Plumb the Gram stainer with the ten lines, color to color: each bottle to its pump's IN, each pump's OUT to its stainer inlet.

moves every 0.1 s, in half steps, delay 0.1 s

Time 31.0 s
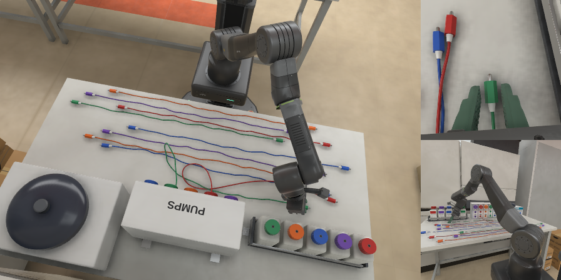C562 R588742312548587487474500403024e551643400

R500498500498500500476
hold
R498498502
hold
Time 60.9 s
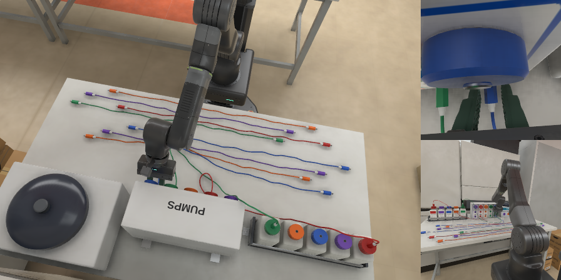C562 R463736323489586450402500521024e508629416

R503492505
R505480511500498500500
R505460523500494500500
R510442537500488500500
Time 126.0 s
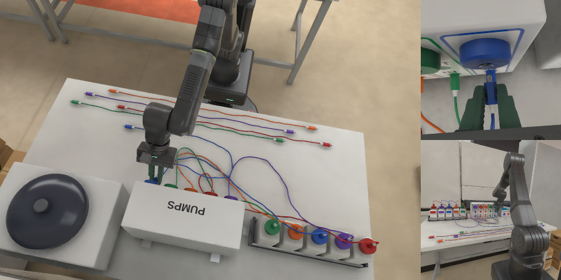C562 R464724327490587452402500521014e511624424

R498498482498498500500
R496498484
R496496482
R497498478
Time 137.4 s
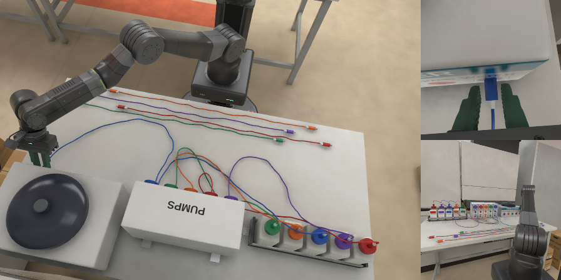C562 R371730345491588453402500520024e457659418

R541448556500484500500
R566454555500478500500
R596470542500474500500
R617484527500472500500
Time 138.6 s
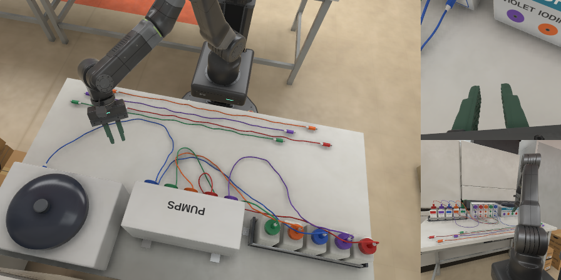C562 R440718363518587455407500463024e497620440

R635496515500470498500
R635496517500470498500
R635494515500472500500
R635494515500472500500
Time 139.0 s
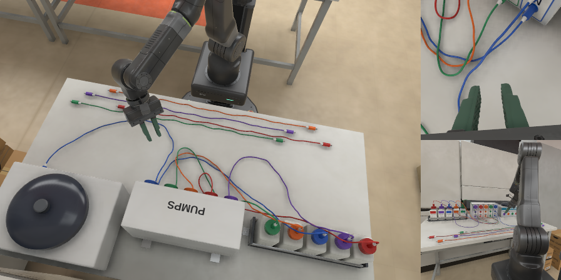C562 R469718366527587459417500444024e510615447

R635496515500470498500
R635496515500470498500
R635496515500472498500
R635496515500472500500
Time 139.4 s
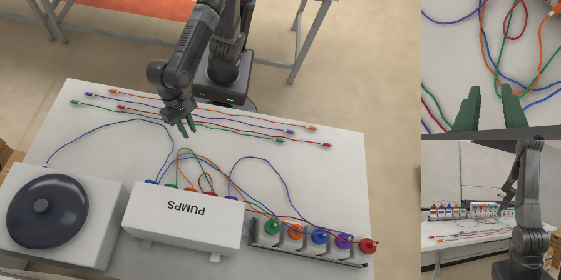C562 R495717369534587465430499429024e518612453

R633496515500472500500
R633496515500470498500
R630502514500470498500
R630512514500472498500
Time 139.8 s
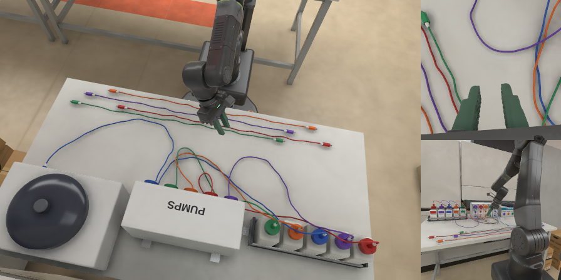C562 R524717373541587473446499416024e526610460

R628524514502472498500
R624534513500472498500
R611542512500474498500
R595542511500476498500
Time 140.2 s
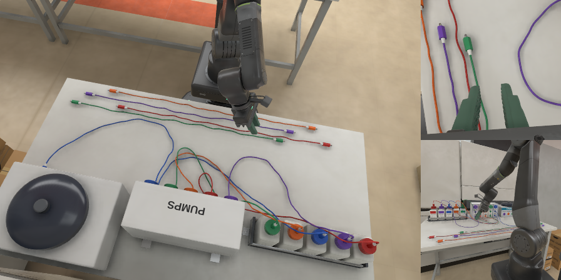C562 R555723376547587484468499405024e532611456

R569532507500484498500
R544518502500490498500
R518508500
hold
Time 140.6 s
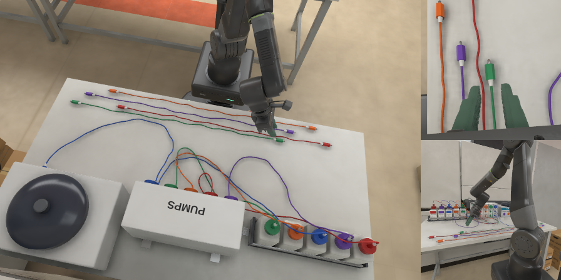C562 R569729378549587489479499402024e535612451

R500498500500500500500
hold
hold
hold
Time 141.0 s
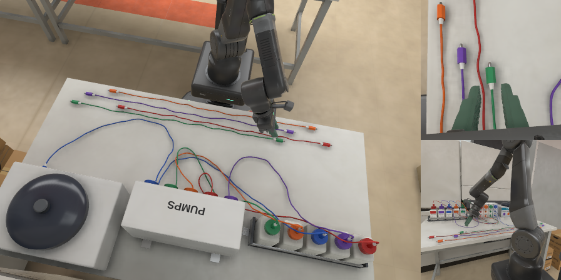C562 R569729377549587489479500402024e535612450

hold
R498500500
hold
R498500500
R498500500
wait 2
R504508501
R512520499
R520534498
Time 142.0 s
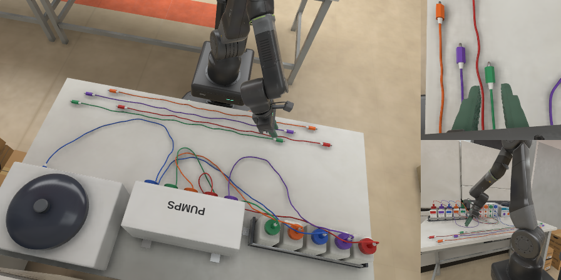C562 R569730377549587489479499402024e535612450

R526544496
R524542497
R518532498500498500500
R512520497
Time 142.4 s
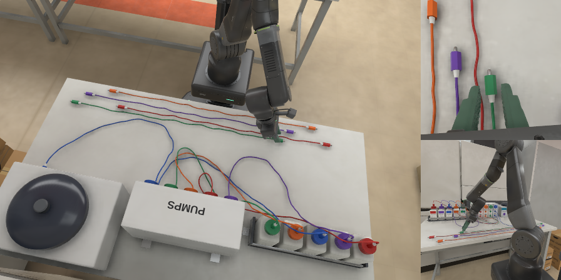C562 R574740376549587489479500402024e540616440

R506512499
R502504502
hold
hold
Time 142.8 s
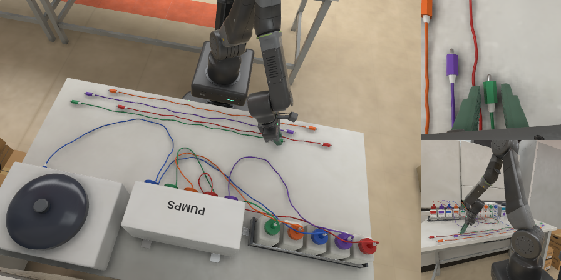C562 R576742376549587490480500402024e541616439

R498498500500500500476
hold
hold
R500500502
hold
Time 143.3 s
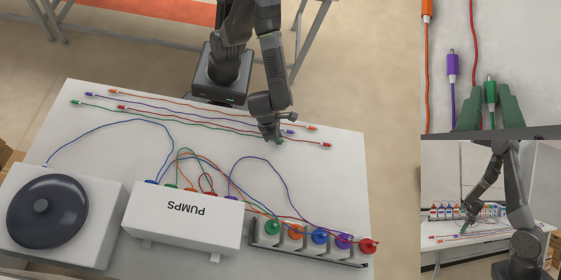C562 R576742376548587490480500402015e541616439

hold
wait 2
R500488502
R498474500500502500500
R489452496500506500500
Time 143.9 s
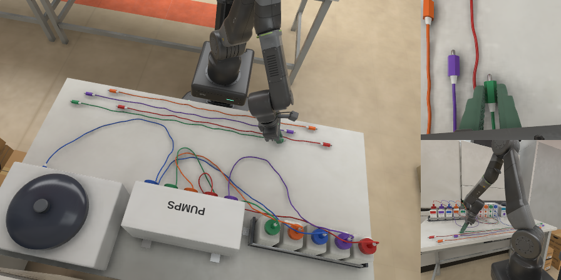C562 R576740376548587490480500402014e541616439

R477434491500512500500
R456422479500522500500
R436416469500532500500
R417416461500542500500
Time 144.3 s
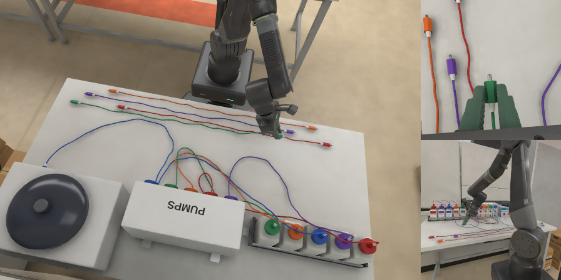C562 R567723371546587482464500407014e534612453

R406424458500548500500
R397440452500550500500
R390458449500552500500
R383480446500552500500
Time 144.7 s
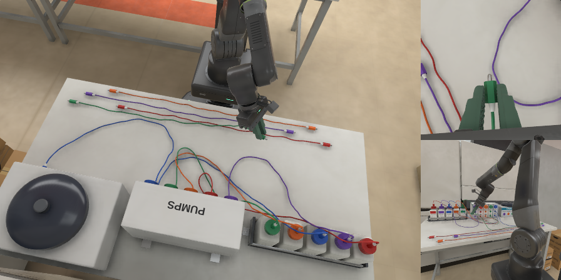C562 R544710361537587467432501427014e530610460

R377496444498552502500
R374506442500550502500
R375508444500550500500
R373508445500552502500
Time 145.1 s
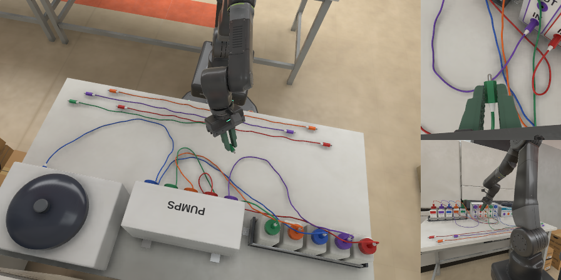C562 R521709350524587457412501453014e527611455

R373508445498552502500
R377512446498552502500
R384518448500550502500
R405530450500548502500
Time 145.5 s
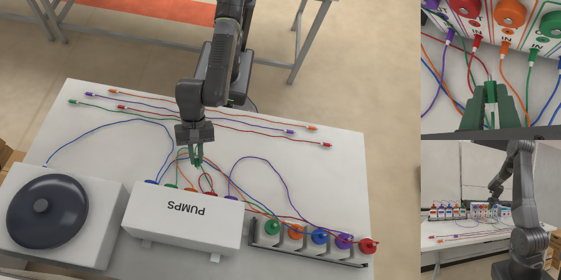C562 R493711339505587451400501491014e522614444

R430542454498542500500
R458546460498532500500
R480542468500522502500
R495530479
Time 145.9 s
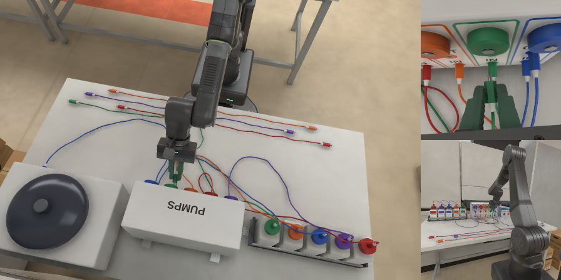C562 R479721328490587452402500520014e518621428

R499516488498502500500
hold
R500500500
hold
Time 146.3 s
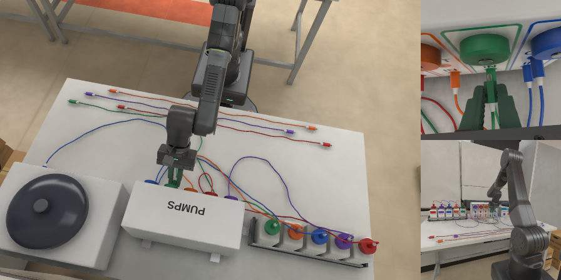C562 R479723326490587452402500521014e517622426

hold
hold
hold
R503498503
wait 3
R496498493
R494498483502500502500
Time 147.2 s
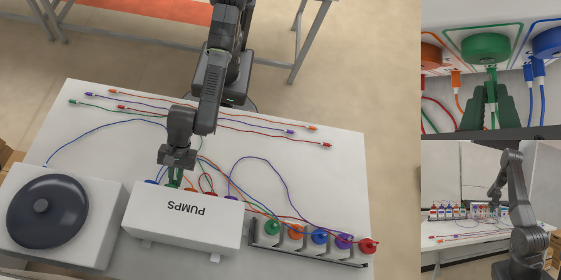C562 R479723326490587452402500521014e517622425

R493498479
R496498482
R496496484
R496498484
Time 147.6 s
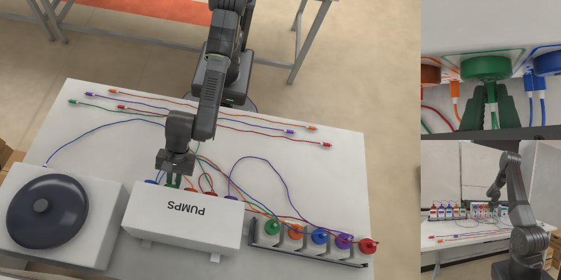C562 R478723322489588453402499521014e517624422

R497498478
R495498477
R495498479
hold
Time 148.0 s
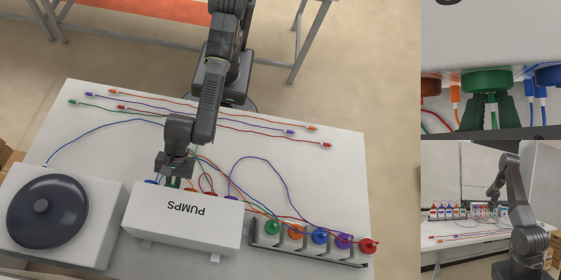C562 R478723320490588455402500521014e516625420

R496498484
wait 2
R498498492496500501500
R500498500500500500510
R500498502
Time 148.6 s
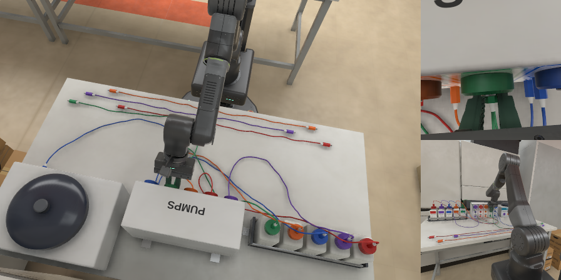C562 R478723320490589455402500522014e516625420

hold
hold
hold
hold
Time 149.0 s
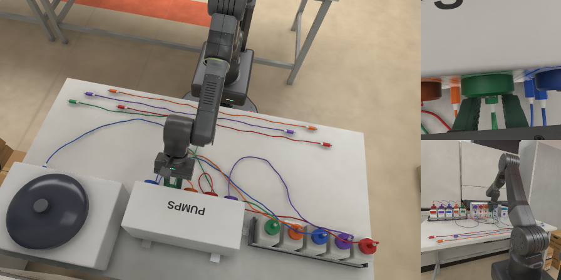C562 R478723320490589455402500522024e516625420

hold
hold
hold
R501490506
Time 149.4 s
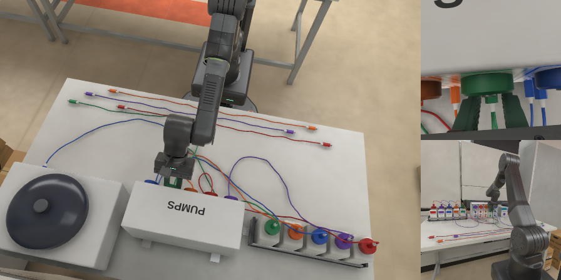C562 R478723320490589455402500521024e516625420

R503482512500502500500
R504470528500506500500
R504462546500512500500
R494460565500520500500
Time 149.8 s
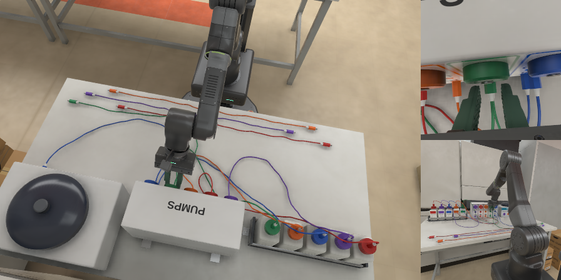C562 R478717326488589455403500526024e518621427

R477466579500528500500
R452480585500536500500
R431492585498540500500
R414500583498540502500
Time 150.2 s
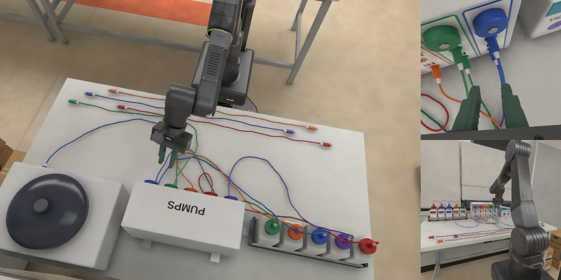C562 R468713343477588459413500550024e518616439

R406502583500540502500
R404506583500540500500
R404506583500540500500
R402504584500540502500
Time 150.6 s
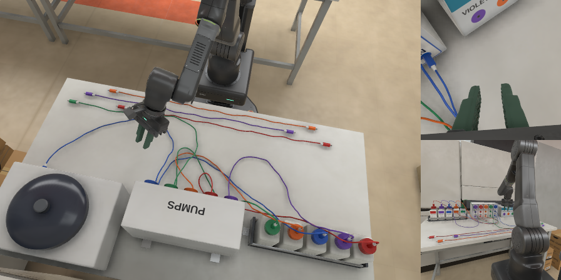C562 R450714359467588466429500571024e515615443

R402504584500540502500
R404504583500542502500
R404504583500542502500
R404506583500540502500
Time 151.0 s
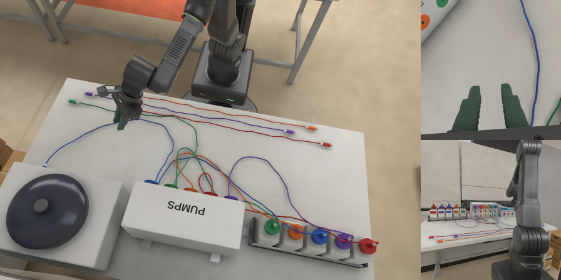C562 R426715380457588480458500591024e508615446

R404508583500540502500
R406514583500540502500
R408520582501540504500
R409532580500542502500
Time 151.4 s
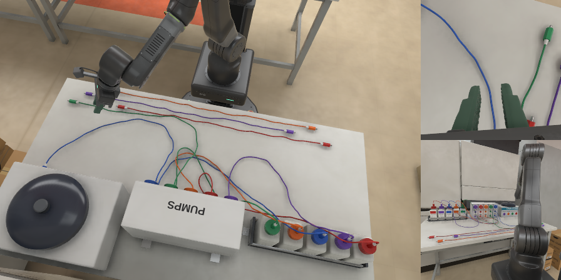C562 R405718398452587494487500599024e498618445

R413538577500542502500
R423540569500536502500
R437538557500530502500
R456528543500522502500
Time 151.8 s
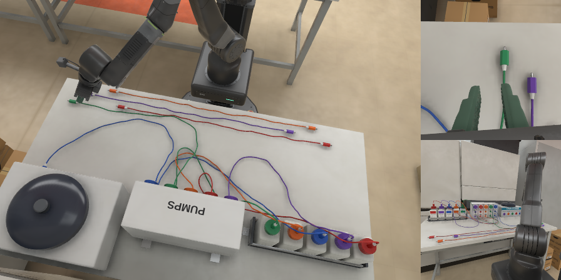C562 R388727413452587507515500599024e484624442

R473516527500514502500
R489504513
hold
hold
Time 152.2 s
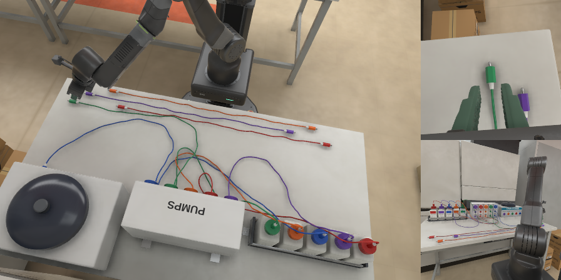C562 R384729417452587510521500598024e481626442

hold
hold
hold
R504500499
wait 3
R497506503
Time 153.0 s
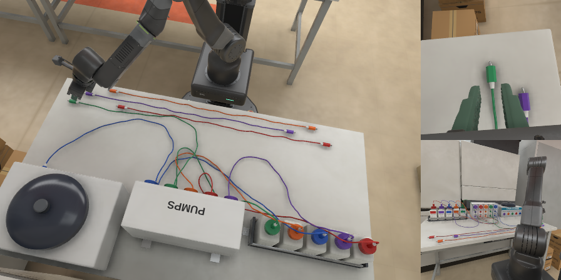C562 R384729416452587510521500598024e481626442

R491518504
R481534506
R475542508
R477542507500500502500
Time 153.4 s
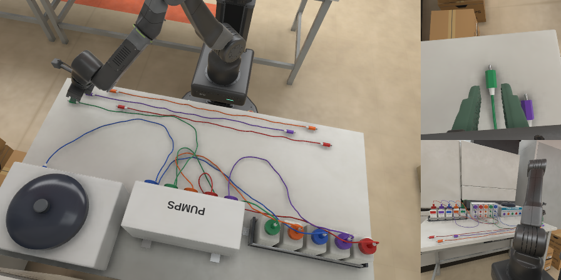C562 R381735417452587511521500598024e478628441

R484532504
R490520502
R495512503
hold
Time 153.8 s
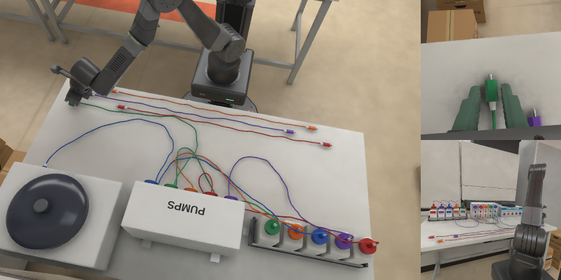C562 R377742418451587511521500598024e471633438

hold
hold
R502498502500500500476
hold
hold
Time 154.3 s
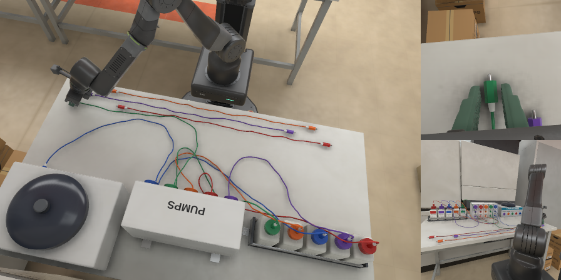C562 R377742418451587511521500598023e471633438

hold
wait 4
R500488500
R502474500
R506456492500494500500
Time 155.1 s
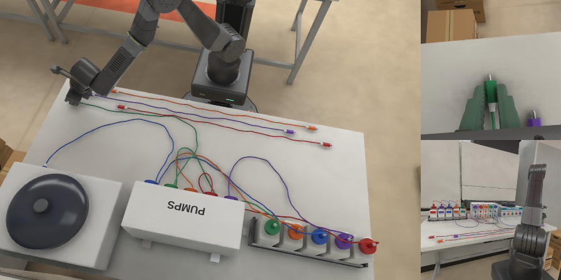C562 R377741418451587511521500598014e472633439

R508440480500486500500
R515434458500476500500
R523434437500464500500
R531438419500452500500
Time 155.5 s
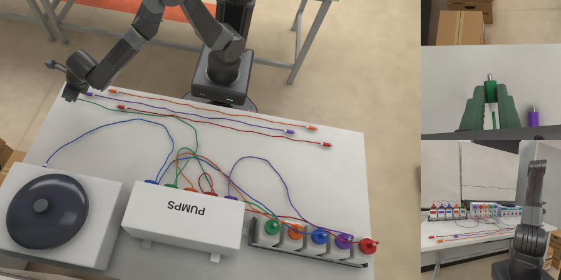C562 R379728411450587504507500600014e480627441

R537446408500444500500
R537458401500442500500
R538470397498442498500
R542486394498442498500
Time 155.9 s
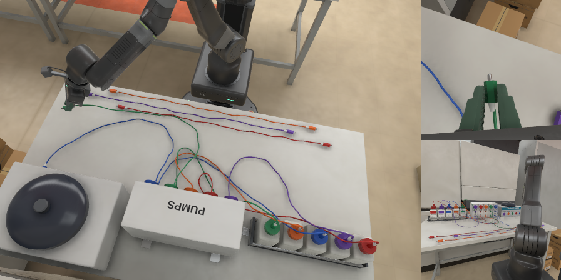C562 R387718390453587483466499594014e486624439

R544498394500442500500
R545506391500440500500
R546510393500440500500
R540518403500442500500
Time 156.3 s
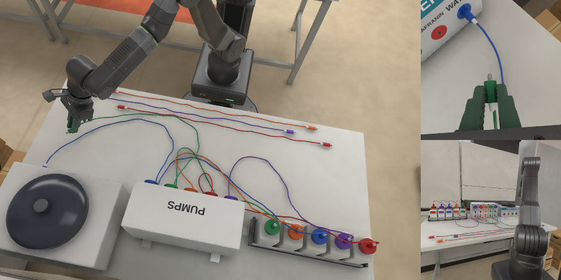C562 R396718366465587465429500570014e486627432

R534526414500444498500
R524538433498448498500
R515546449498454500500
R505544466500466500500
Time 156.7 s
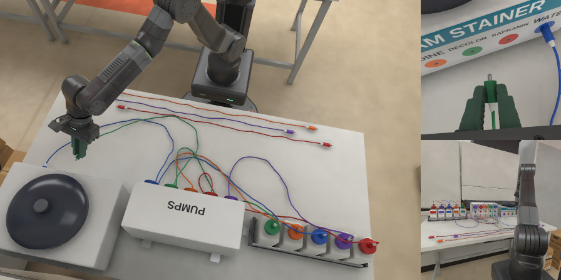C562 R402725349482587454407500536014e480635424

R501538475500478500500
R498524484500488500500
R500512490
hold
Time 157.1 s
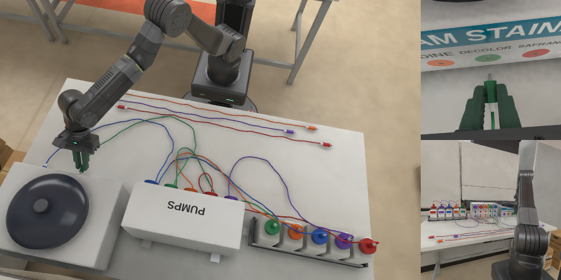C562 R402732344490587452402500522014e476640421

hold
hold
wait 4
R501498494498500502500
R498498484
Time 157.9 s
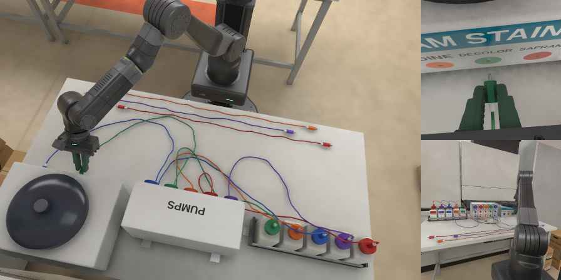C562 R402733343490587452402500522014e476640420

R498498480
R498498482
R498498484
R498498484
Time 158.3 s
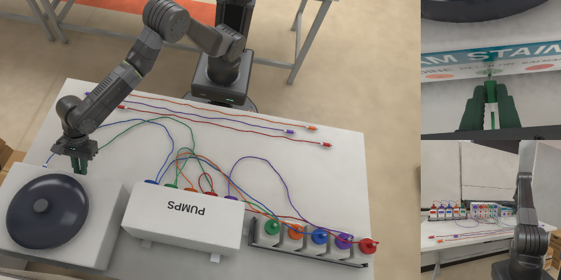C562 R401733339489587451402500522014e476642418

R498496480
R497498478
R496498482
hold
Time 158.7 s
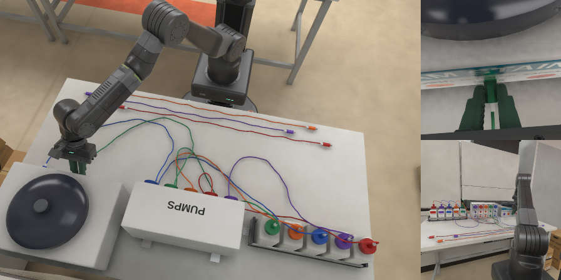C562 R401733337490588453402500522014e475645416

hold
R499498496
R502498502498500500510
R503498503500500500500
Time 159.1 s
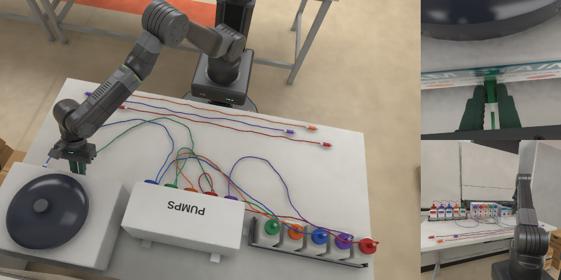C562 R401733337490587453402500521014e475644416

hold
hold
hold
hold
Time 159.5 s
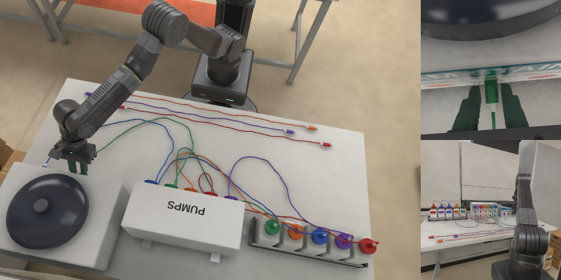C562 R401733337490587453402500521024e475644416

hold
R504488507
R505478515
R509464531500496500500
R516454545500490500500
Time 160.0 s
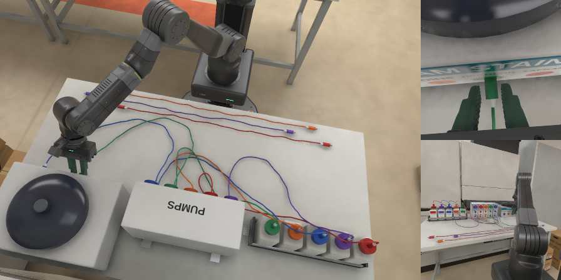C562 R401731338490587452402500521024e476642418

R537448555500484500500
R562454556500480500500
R592468543500476500500
R613482530500474500500
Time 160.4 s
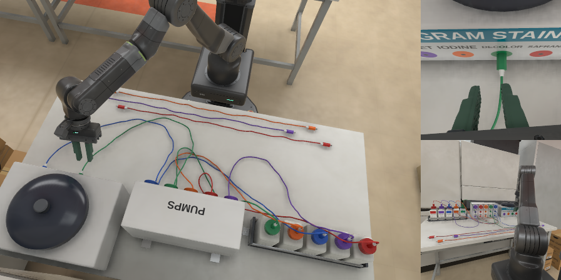C562 R411720350496587451400500508024e485629430

R630492520500472500500
R635494515500472500500
R636496512500474500500
R637496514500474500500
